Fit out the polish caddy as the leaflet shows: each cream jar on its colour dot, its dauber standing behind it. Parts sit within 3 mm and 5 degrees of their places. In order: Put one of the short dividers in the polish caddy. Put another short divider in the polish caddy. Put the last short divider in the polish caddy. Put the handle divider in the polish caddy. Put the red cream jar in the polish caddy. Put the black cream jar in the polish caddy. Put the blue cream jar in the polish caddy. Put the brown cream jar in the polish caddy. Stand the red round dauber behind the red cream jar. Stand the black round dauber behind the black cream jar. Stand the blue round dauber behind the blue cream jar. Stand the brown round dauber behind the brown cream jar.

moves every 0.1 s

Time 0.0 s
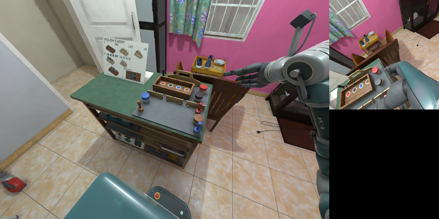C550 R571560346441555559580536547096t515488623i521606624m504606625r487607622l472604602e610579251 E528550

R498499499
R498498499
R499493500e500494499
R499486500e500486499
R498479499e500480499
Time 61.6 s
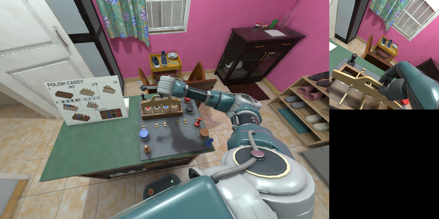C555 R497626365496600507494493600000t514540625i524554626m506556625r490542556l478542551e580589312 E478555

hold
hold
R499499498501500499500
R499500498
R499504498
R499507498
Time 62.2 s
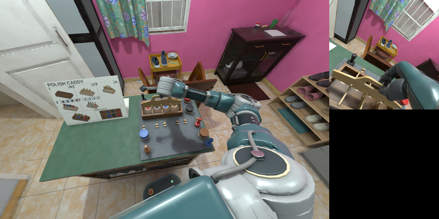C555 R497627365497600508494492599000t514540625i524554626m506556625r490542556l478542551e580590312 E478555

R499506498
R500504499
R500503499
R500503499
R501502499
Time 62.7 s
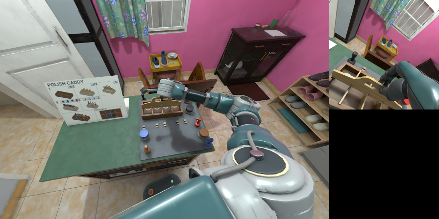C555 R497630365497600508494492599000t514540625i524554626m506556625r490542556l478542551e580591311 E478555

hold
R500501498500500499500
R499501498500500498500
R498502498500500498500
R497502498501500498500t502513496m500493497r499501499
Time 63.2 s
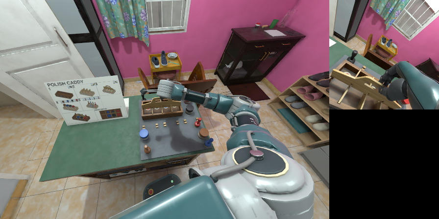C555 R497631365499600508493492599000t514540625i524554626m506556625r490542556l478542551e579591311 E478555

R497502498
R498502499
hold
hold
hold
R499501498
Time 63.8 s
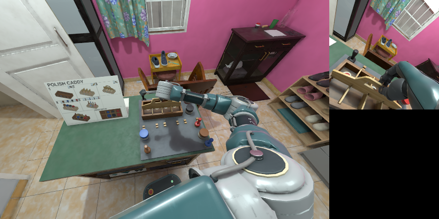C555 R497632365500600508493492599000t514539625i524554626m507555625r489543556l478542551e578592311 E478555

R499504498499500500500
R499508499
R499510499e501500500
R500512499
R500512499
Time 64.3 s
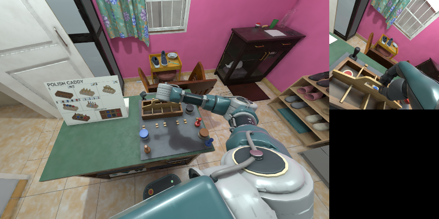C555 R497637365500600507493493600000t514539625i524554626m507555625r489543556l478542551e578592311 E478555

R499510498
R499506498
R500503499
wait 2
R500502498t501507498i499497499m499496498
Rt499500500i500499500m500499500
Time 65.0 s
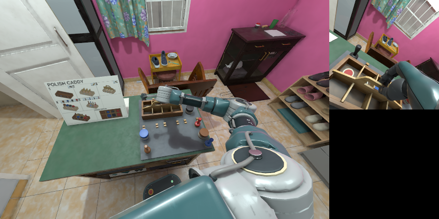C555 R497640365500600508493492599000t514539625i524554626m507555625r489543556l478542551e578594310 E478555

Rt500499500i500501500m500501500
R500501499t500499500i500502500m500502500
R499499499t500498500i500503500m500503500
R499496499t500498500i500503500m500503500
R499492498t501492500i500507500m500508500r500499504l500499503
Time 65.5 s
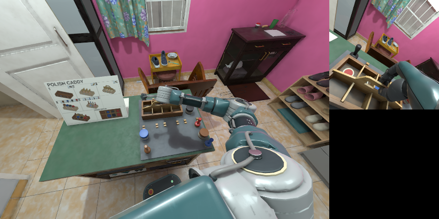C555 R497640365500600507493493600007t514536625i524557626m507558626r489543556l478542551e578593310 E478555

R500488498t501493499i500507500m500506500
R500484499r500498507l501498506
R499482499i500502500
R499484499r500501503l500500503
R499487498r500500502l500500502
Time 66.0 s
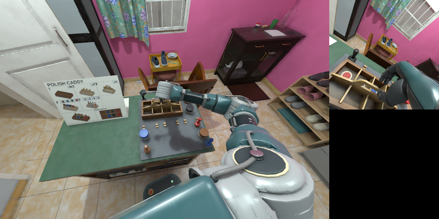C555 R497632365500600507493493600020t515529624i524564626m507564626r490541563l478539557e578591312 E478555

R499492498r500500502
hold
R499499499l501500501
Rr500499501
hold
Rt500496501i500506501m499496497
Rt500483502i498520502m498485485
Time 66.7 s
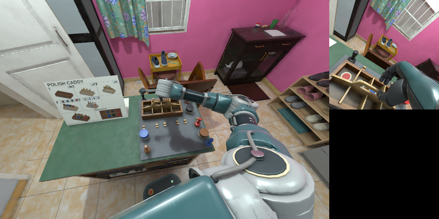C555 R497630365500600507493493600021t515529625i524565626m506563625r490540566l479539559e578591312 E478555

Rt500469501i495532500m499479468
Rt500465498i495533497m501487460
Rt500474497i494522496m501495466
Ri495510497m501500483
Ri497503499m500500493
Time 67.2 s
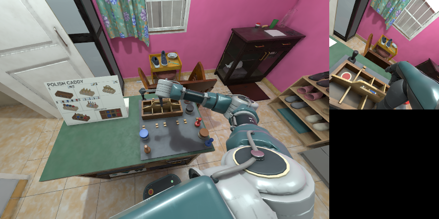C555 R497630365500600507493493600071t515489623i516605624m506544577r490540566l479539559e578591312 E478555

hold
R502499500t501502501i500492502
R516499506500500504500t501508502i500488502
R532500512499500509500t500511501i499489501
R545500517499501513500t500513501i500490500e546477477
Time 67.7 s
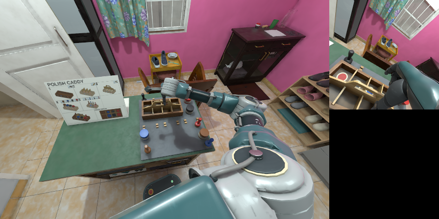C555 R504631368494600507494493600060t515494624i515594626m506544575r490540566l479539559e586588308 E478555

R550500520499502516500i500496500e546471474
R552500522498501516500i500496500
R551502522498501516500i500501500
R549510521499502517500t500498500i500494500m500499499r500500499
R547518519499502517500t500499500i500499500r501500500
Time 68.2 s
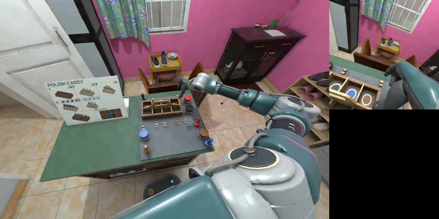C555 R529633380465594504498495600048t515503625i515589626m506544574r490540566l479539559e605574296 E478555

R539524515499501515500
R530526511499501512500t500506500i500497500m500500499r500500499l500500499
R524526509500501511500t500510500i501492500m500500497r500500497l500500497
R521524508500501510500t500512500i501490500e496517498
R517521506500502508500t500498500i500505500m500500502r500500502l500500501
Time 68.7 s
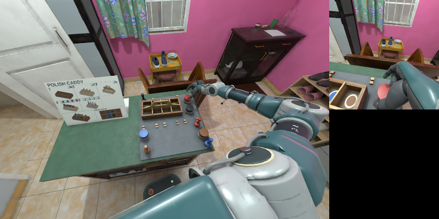C555 R545646387444583503500497600036t515511625i516580626m506543571r490540563l479539557e606576293 E478555

R509512502r500500502l500500502
hold
Rt500497499r500500501l500500501
R498499498500500500500
hold
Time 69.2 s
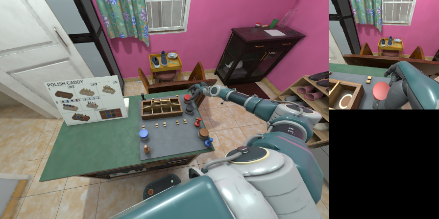C555 R548649388441581503502497600046t515505624i515588626m506543575r490540566l478539559e606579292 E478555

hold
hold
hold
R497498498
hold
hold
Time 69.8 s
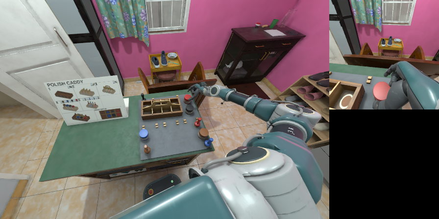C555 R548649388441581503502497600046t515505624i515588626m506543575r490540566l478539559e606579292 E478555

R498500498
R498505499
R498510499
R498512499
R499511498
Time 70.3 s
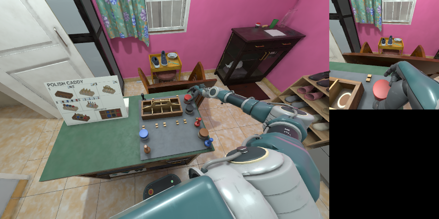C555 R547654388441581503501497600046t515505624i515588626m506543575r490540566l478539559e604582292 E478555

R499508498
R499503499
R499501499
hold
R499499498
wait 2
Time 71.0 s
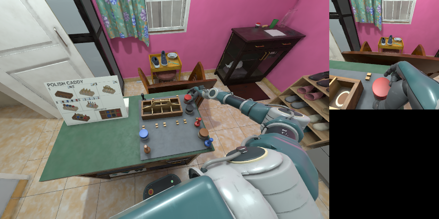C555 R547656388441581503502497600046t515505624i515588626m506543575r490540566l478539559e603584292 E478555

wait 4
Rt500506500i500496500
hold
Ri500496500
Rt500505500i500496500
Ri500496500
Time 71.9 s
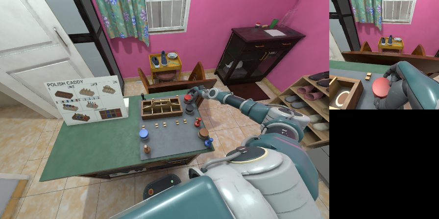C555 R547656388441581503502497600036t515512624i515583626m506543575r490540566l478539559e603584292 E478555

Rt500504500i500496500
Rt500503500i500495500
Rt500503500i499500500
Rt500499500
Rt500504500i500495500m500500499r500500499
Rt500509499i501489499m500500497r500500497l501500498
Rt501513498i502486498
R499495498m500500497r500500497l501500497
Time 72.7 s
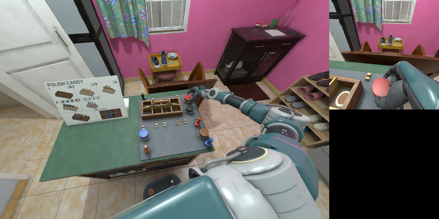C555 R547656388441581503502497600030t515516624i515579626m506543572r491540564l479539558e603584292 E478555

R499490498t500514498i501486498m500500497r500500497
R495480501500496500500t501514498m500500497l500500498
R488469504500489500500m500500497r500500497l500500498
R481463506500485500500m500500497l500500498
R476465505500483500500m500500497r500500497l500501498
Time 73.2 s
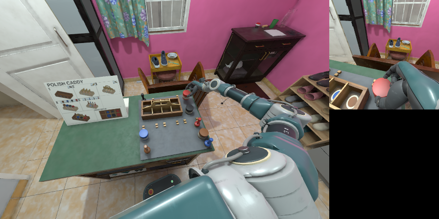C555 R542643390442581493485497599031t515515624i515578625m506543567r491540560l479539554e603582294 E478555

R472470503500482500500
R469475500500482501500m500500497r499501498l500501498
R466481497500482501500e480505519
R463487495500482500500
R459492493500482500500m500501499r500501499l500501499
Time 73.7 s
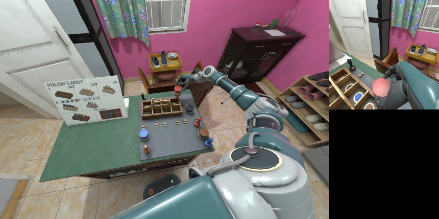C555 R524633389447581474453497588031t515515624i515578625m506543564r490540557l478541552e593585303 E478555

R456497491500482500500
R454498491501483500500
R454498490501483500500r500502499
R455499490500482500500
R455499490500482500500
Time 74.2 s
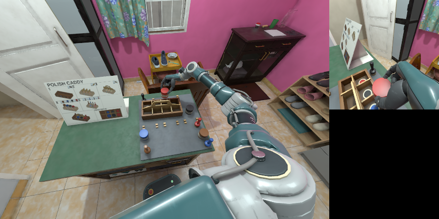C555 R501633384458581458426497567031t515515624i515578625m506544563r490543556l478542551e576590313 E478555

R454498490500483500500e458499521
R454499489500483500500e455496520
R456499488500482500500e452496517
R458502484501482500500e454496514
R463504481501483500500
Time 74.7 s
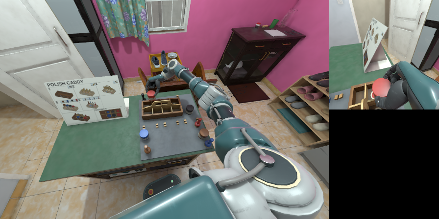C555 R478634377474581447408497539031t515515624i515578625m506544563r490543556l478542551e554588322 E478555

R469505479500485500500
R479507482500490499500
R491509490
R499508496500499500500
hold
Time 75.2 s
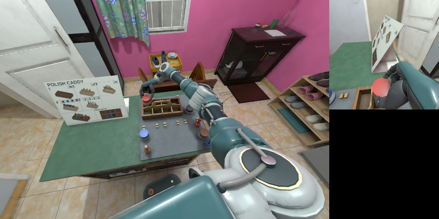C555 R471638371482581444404497528031t515515624i515578625m506544563r490543556l478542551e544589323 E478555

hold
hold
R499499498
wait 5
R501499498
hold
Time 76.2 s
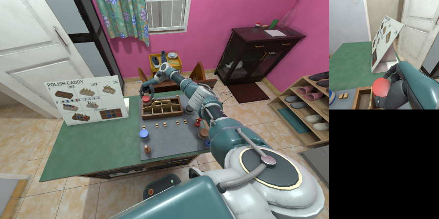C555 R471638371482581444404497528031t515515624i515578625m506544563r490543556l478542551e543589323 E478555

hold
hold
R499501497501497500500
R498504495501494500500
R499506496
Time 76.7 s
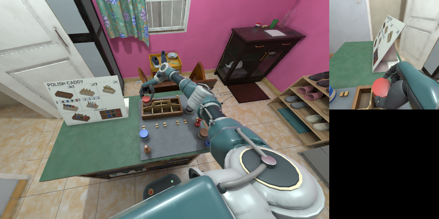C555 R471639371484581444403497523031t515515624i515578625m506544563r490543556l478542551e541589324 E478555

R500508498
R500511498
R500515497
R500517497501504500500
R501517498501508499500
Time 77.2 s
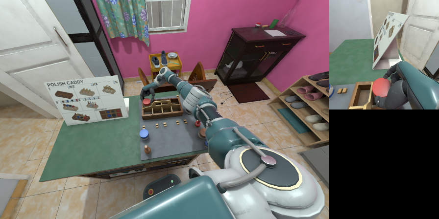C555 R471647371483581444403497525031t515515624i515578625m506544563r490543556l478542551e538591322 E478555

R502514498500513499500
R501509497500516500500
R502505497501515501500t502514498i501487498m500501500
R501503497501511501500
R499502498500506500500
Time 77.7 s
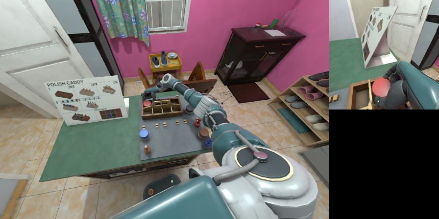C555 R471652371470582450412497547031t515515624i514578625m506545563r490543556l478542551e550598317 E478555

hold
hold
hold
hold
R500500498500499500500t500507499i501494499
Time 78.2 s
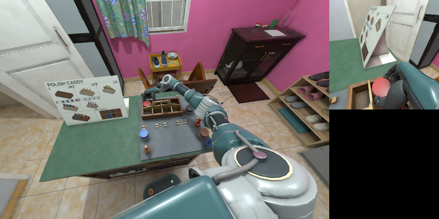C555 R471653371470581450413497548031t516515624i514578625m506545563r490543556l478542551e551599317 E478555

R500500498500498500500t500499500i500499500
Ri500501500
Rt500498500i500501500
R500499498t500498500i500502500
R500498498t500497500i500502500
R500498499i500502500
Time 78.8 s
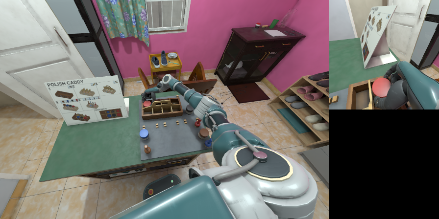C555 R471652371471581450412497547035t517513624i514581625m506545563r490543556l478542551e550598317 E478555

R500497500t499497500
R501495501
R502493502
R503492504t499500500m500499502r500499502l500499501
R502491505i501500500m500499505r500499504
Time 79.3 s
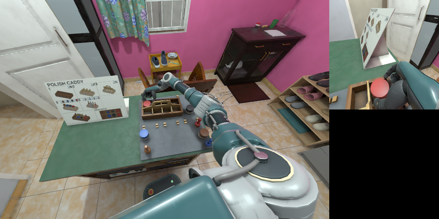C555 R472650372471581450412497547038t516510624i514582625m506545563r490542556l478541552e550597318 E478555

R502489506m500500506l501498505e497490507
R503485506500501500500t500501500m500500506r500499506l500499504
R505471504500507500500m500500505l500499503
R508458499501513500500m500499505r500499505l500500502
R518457495501517499500r500500502
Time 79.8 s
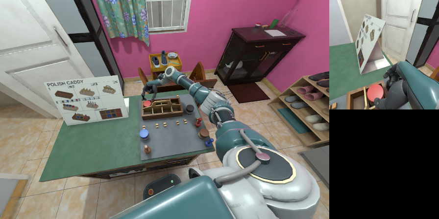C555 R475637375466582453417497556037t515511624i515582625m506544572r490541564l478539556e560593319 E478555

R528464491500518500500r500500502l501500502
R538476490500518500500
R547487489500518500500l500500502
R552494489499517500500e553482472
R553497489499516500500l500500501e549477471
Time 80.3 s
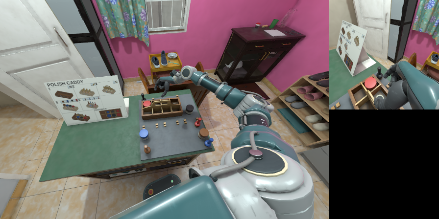C555 R496626372453582468440497580037t515511624i515582625m506544574r490541566l478539559e589585307 E478555

R553500489500516500500
R553501489500516500500
R553505488500516500500
R552511489500517499500
R549520490500517499500
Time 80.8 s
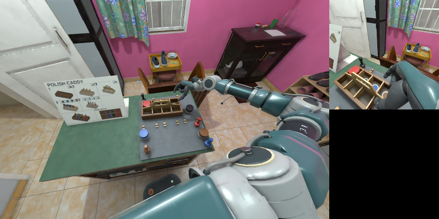C555 R525629367446582484468497595037t515511624i515582625m506544574r490541566l479539559e610568291 E478555

R543525490500517500500
R533526492500514499500
R524525494500511499500
R519524494500510499500
R516521494500508500500
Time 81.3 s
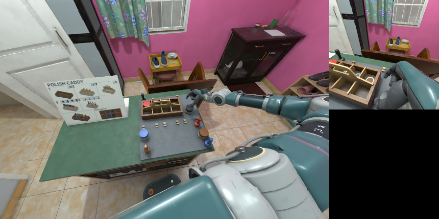C555 R543642365444583498492497600037t515511624i515582625m506544574r490541566l479539559e614561285 E478555

R514519494500507500500
R512517494500507499500
R506510495501505499500
R502503496
hold
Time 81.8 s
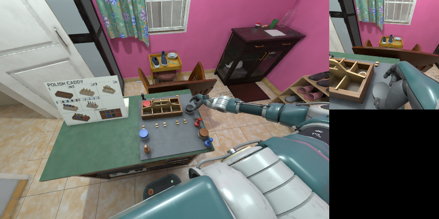C555 R548649364444583503501497600037t515511624i515582625m506544574r490541566l479539559e615565282 E478555

hold
R499506498t500497500i500503500
R498511497t500494500i500506500
R498513497
R499511497
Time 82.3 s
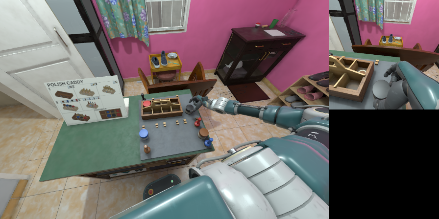C555 R548653364444583503501497600044t515507624i515587625m506544574r490541566l479539559e614569282 E478555

R499508498500500500500
R499505498
R499501498
hold
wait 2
Rt500506500i500494500
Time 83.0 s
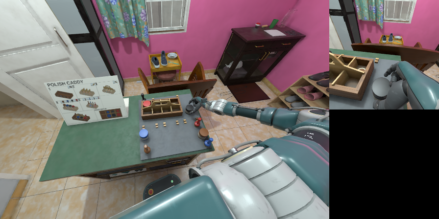C555 R548656364444583503501497600045t515506624i515588625m506544574r490541566l479539559e614571282 E478555

hold
Rt500506500i500494500
Rt500505500i500494500
Ri500495500
Rt500503500i500499500
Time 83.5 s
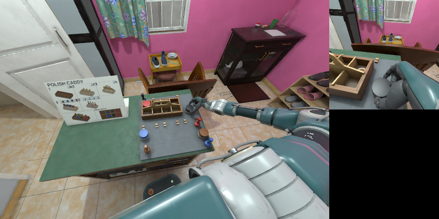C555 R548656364444583503501497600033t515514624i515580625m506544574r490541566l479539559e614571282 E478555

Rt500499500i500499500
Rt500504500i500494500m500500499r500500499
Rt500509499i501489499m500500497r500500497l500500497
Rt501512499i502487499l501500497
R499496497t501512499m500500497r500500497
R499491497t501514498i501486498m500500497r500500497l501501498
R497486498500499500500m500500497l500500498
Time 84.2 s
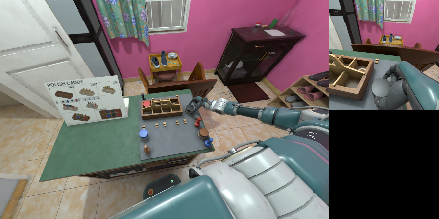C555 R548654364444583503501497600031t515515624i515577625m506544569r490541561l479540556e614570282 E478555

R495485499500498500500m500500497r500500497l500500498
R495486499500496500500m500500497r500500497l500500498
R495487498500496500500
R496486499501496500500m500500497r499501497l500501498
R495488497500496500500
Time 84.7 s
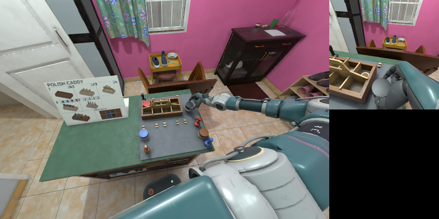C555 R546647364444583500494497600031t515515624i515577625m506544565r490541557l479540553e614562285 E478555

R495487498500496500500
R494487498500496500500m500501498r500501499l500501499
R490479499500493501500
R483463501500487501500
R478451502500483500500
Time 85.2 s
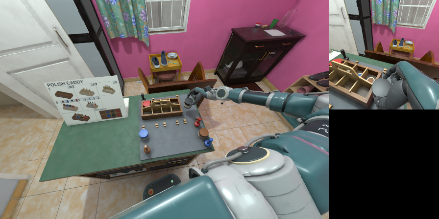C555 R542634365445583491479497598031t515515624i515577625m506545563r490542556l478542551e614558285 E478555

R476448503500482500500
R474453504500482500500e495503511
R470459505500482501500
R463466507500481501500
R457477507500481500500
